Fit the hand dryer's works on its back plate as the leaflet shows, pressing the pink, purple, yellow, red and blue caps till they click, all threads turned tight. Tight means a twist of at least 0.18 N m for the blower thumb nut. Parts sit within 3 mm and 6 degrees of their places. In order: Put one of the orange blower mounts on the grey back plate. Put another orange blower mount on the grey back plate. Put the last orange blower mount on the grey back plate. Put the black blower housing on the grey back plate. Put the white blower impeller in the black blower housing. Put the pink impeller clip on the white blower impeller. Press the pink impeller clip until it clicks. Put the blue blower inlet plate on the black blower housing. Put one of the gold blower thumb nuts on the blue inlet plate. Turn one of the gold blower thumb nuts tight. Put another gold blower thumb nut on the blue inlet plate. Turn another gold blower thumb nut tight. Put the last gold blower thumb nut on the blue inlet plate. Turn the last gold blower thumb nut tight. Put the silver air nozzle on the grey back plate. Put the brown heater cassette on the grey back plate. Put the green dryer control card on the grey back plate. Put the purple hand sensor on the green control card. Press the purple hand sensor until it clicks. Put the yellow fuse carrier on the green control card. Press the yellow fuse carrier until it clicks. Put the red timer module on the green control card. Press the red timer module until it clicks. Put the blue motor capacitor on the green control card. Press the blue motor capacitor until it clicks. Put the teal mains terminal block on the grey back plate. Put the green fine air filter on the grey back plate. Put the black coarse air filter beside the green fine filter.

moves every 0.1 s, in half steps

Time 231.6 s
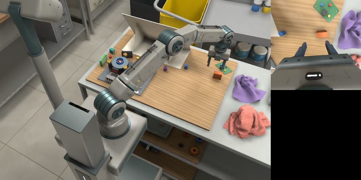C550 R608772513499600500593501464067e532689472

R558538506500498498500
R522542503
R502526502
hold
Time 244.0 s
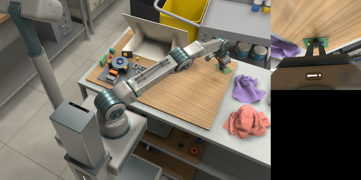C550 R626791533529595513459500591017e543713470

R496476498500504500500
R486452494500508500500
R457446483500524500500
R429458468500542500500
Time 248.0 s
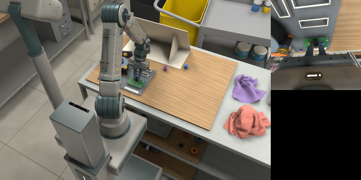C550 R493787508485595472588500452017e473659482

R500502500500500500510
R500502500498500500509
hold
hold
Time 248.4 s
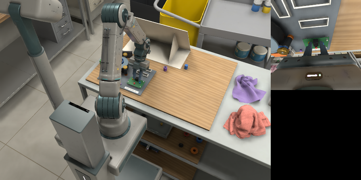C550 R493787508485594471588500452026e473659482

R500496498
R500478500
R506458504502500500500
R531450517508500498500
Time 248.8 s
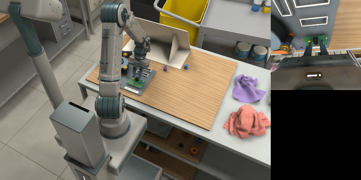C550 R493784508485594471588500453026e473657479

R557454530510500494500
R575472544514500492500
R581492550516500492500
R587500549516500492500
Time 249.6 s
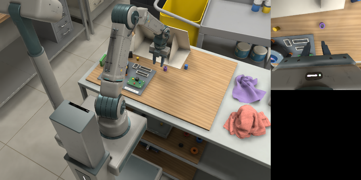C550 R527776528496600493588500452038e485660481

R569520540514502492500
R543532525510500496500
R514536510
R500524500
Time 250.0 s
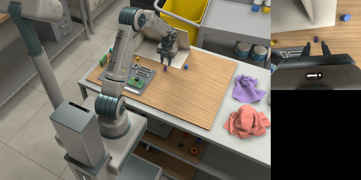C550 R537782533499600500588501452038e492666484

R498508500
hold
hold
R500514500e494508510
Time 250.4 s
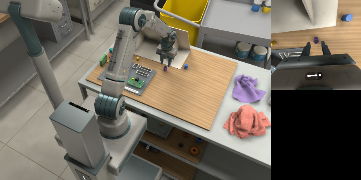C550 R537784533500600500588501452038e492667485

R500528500e498516516
R500532500e504518514
R502530498e506516510
R500528498500500498500e506514510
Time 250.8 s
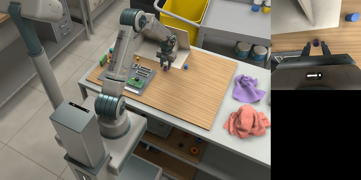C550 R537791533500600500588500452038e492670488

R500526500
R500514500
hold
hold
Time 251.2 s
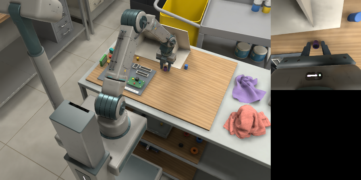C550 R537793533500600500588500452038e493672489

R500500500500500500473
hold
hold
hold
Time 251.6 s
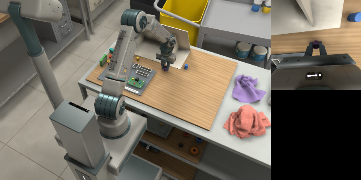C550 R537793533500600500588500452021e493672489

hold
hold
R496474498
R490446496
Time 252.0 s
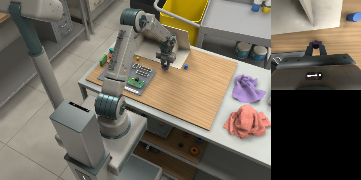C550 R536789533500600500588500452021e492670488

R468430487
R443432476
R421454466
R407480461
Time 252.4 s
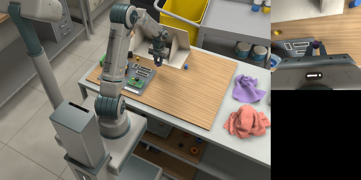C550 R523778527501600501588500452021e483659479

R401498459
R401502457
R401502457
R401500457
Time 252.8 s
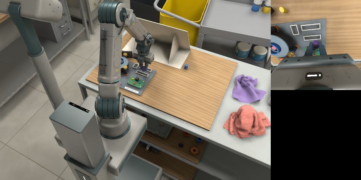C550 R501778518501600500588499452021e472651472

R399500457
R399502457
R401502459
R405504461
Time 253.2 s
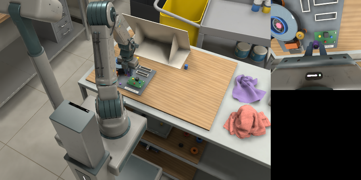C550 R479778509501600500588499452021e462646464

R419518466
R441534474
R470540487
R490534496
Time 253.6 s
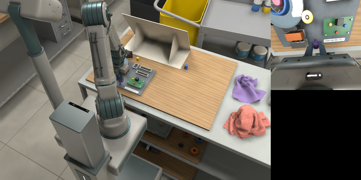C550 R468785504501600500588499452021e457647465

R500520500
hold
R500500500
hold
hold
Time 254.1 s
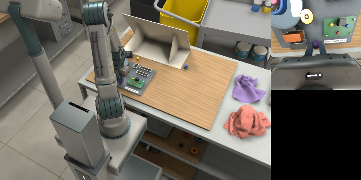C550 R468787504500600500588500452021e457648468

R500506498
R500510498
R500512500
R500512500
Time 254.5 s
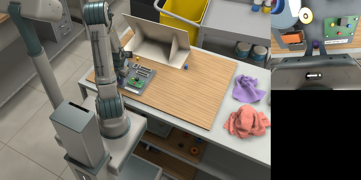C550 R468789504500600500588500452021e458649469

R500512500
R502512500
hold
R500502500
hold
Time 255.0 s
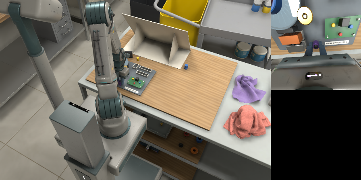C550 R468791504500600500588500452021e458650471

hold
R500502500500500500510
hold
hold
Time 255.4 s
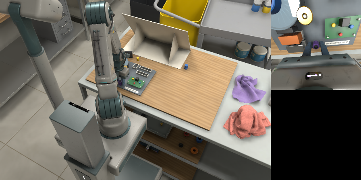C550 R468791504500600500588500452031e458651471

hold
R500492500
R500476500
R500468498
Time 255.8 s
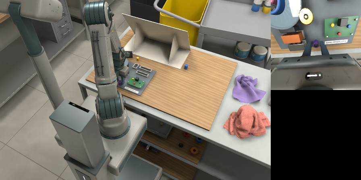C550 R468788504500600500588500452031e458649469

R498468500
R498478502
R500488500
hold
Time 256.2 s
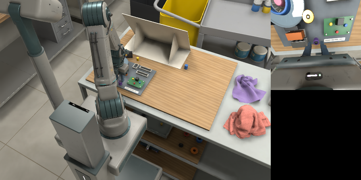C550 R468784504500600500588500452031e457647465

R500500500
R500502500500500500469
hold
R500500500
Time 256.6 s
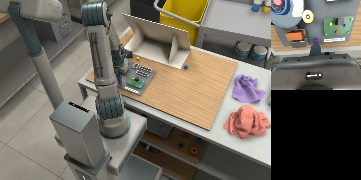C550 R468784504500600500588500452000e457647465

hold
hold
R500506500
R500512500
R500516500
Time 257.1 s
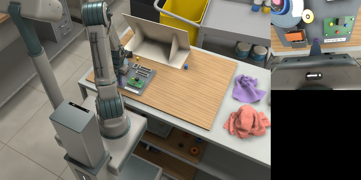C550 R468785504500600500588500452000e457647466

R502516500
R502522500
R502526500
hold
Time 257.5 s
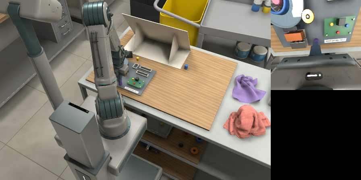C550 R467785504500600501588500452000e457648467

hold
R502502500
R502476502498502500500e487488474
R508440516500512500500
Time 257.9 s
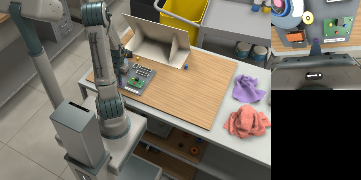C550 R468782505500600500587500451000e456647464

R515422534502526500500
R530444559500544500500
R540474581498558500500
R545498593498564500500
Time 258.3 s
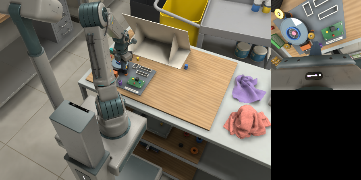C550 R474772516500600500569500427000e455646462

R547508593500566500532
R547512591502568500500
R547514591502568500500
R545514593502566500500
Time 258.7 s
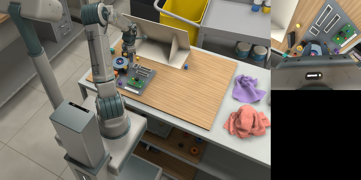C550 R485774539500600499518499402032e453656478

R547516591500566500500
R545522585500562500500
R538530575502554500500
R523538545502534500500
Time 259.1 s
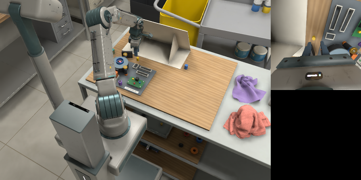C550 R493780556500600499474499403032e454671493

R509540518e497534526
R500526502502502500500e494516512
hold
hold
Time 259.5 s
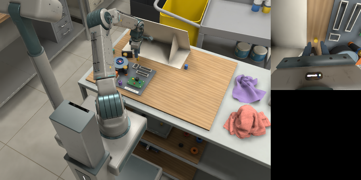C550 R494785557499600500472499404032e454676497

hold
R502514500
R502526500500500498500
R502530500
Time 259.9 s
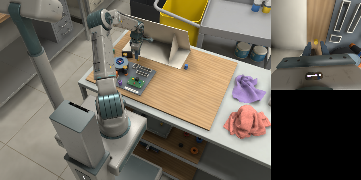C550 R494788557500600500472500404032e454677498

R500528500
R502526500
R500522500
R500512500
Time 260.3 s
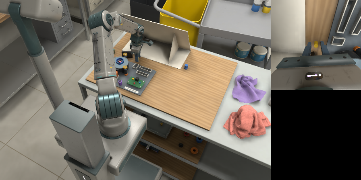C550 R494794557500600500472500404032e455680500

hold
R500500500
R500500500500500500475
hold
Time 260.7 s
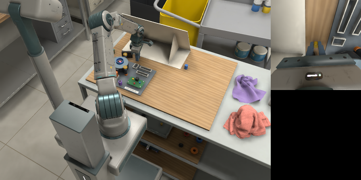C550 R494794557500600500472500404015e455681500

hold
hold
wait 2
R500478498
R498456490
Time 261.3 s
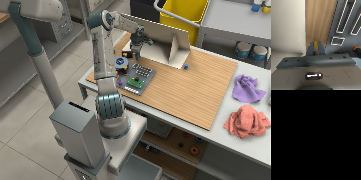C550 R494791557500600500472500404015e455680499

R493450462
R488458434
R486470416
R485484406
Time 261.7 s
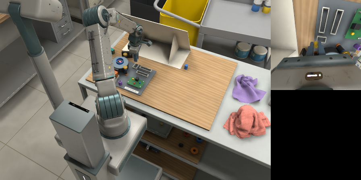C550 R492783542500600500472500404015e452667490

R485492404
R485494404
R485494404
R485494406
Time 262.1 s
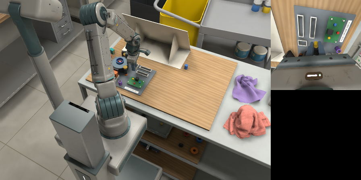C550 R488781521500600500472500404015e452656478

R486496420
R488500438
R495514464
R500524488
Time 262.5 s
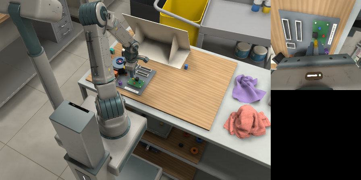C550 R487783510500600500472500404015e453651471

R500518500
hold
hold
hold
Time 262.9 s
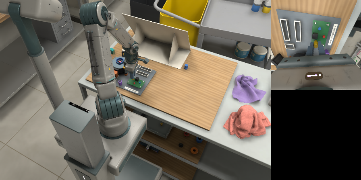C550 R487784510500600500472500404015e454652473

R502506500
R502512500
R502514502
R500512502
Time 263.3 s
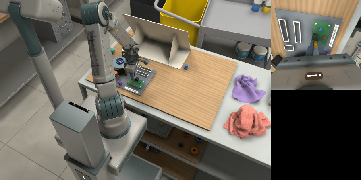C550 R487786510500600500472500404015e455653475

R500508500
hold
hold
R500504500500500500510
R500504500500500500509
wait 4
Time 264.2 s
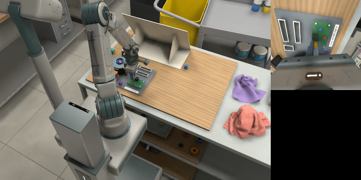C550 R487787510500600500472500404024e455654475

hold
hold
R500492500
R500480500e488492484
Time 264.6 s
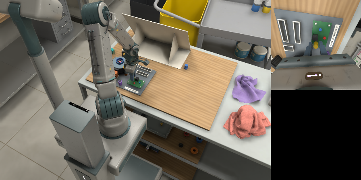C550 R487787510500600500472500404024e455654475

R500474500e485488480
R500474500
R500482500
hold
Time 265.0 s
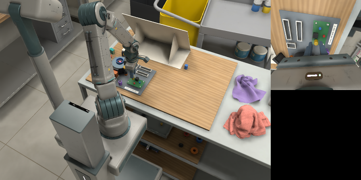C550 R487781510500600500472500404024e453651471

R500498498
R500500500500500500476
R500500500
hold
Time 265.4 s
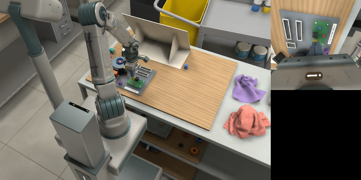C550 R487781510500600500472500404000e453651471

hold
hold
R500508500
R500516500
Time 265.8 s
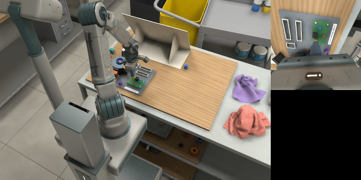C550 R487782510500600500472500404000e453651472

R502520500
R502522500
R502526500
R502526500
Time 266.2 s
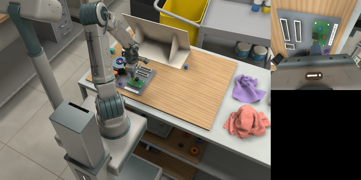C550 R487784510500600500472500404000e454652473

R502526500
hold
hold
R500502502
R498476504498498498500
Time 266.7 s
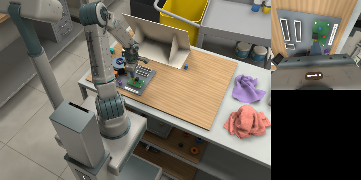C550 R487784511500600500472500404000e453653473

R490440514500490500500
R479420529502478500500
R464438553500464500500
R450468574498450500500
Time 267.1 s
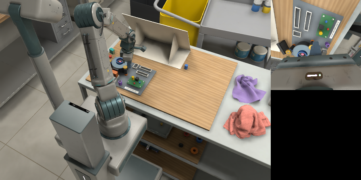C550 R481770519500600500493500400000e450648465

R442492584500442500500
R443502586500440500526
R445506586500440500500
R443508586500440500500
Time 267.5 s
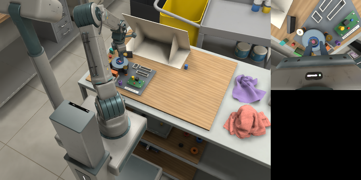C550 R468770538501600499538499407026e447653473

R440508584500442502500e483538545
R442508584502442502500
R442510584502440500500
R446518582500444500500
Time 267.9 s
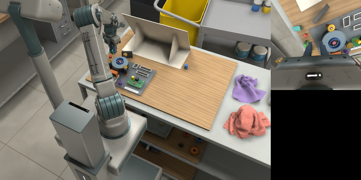C550 R455772556500600500574499433026e444662483

R454540567500454500500
R465562551500464502500
R481562527502480502500
R496548508
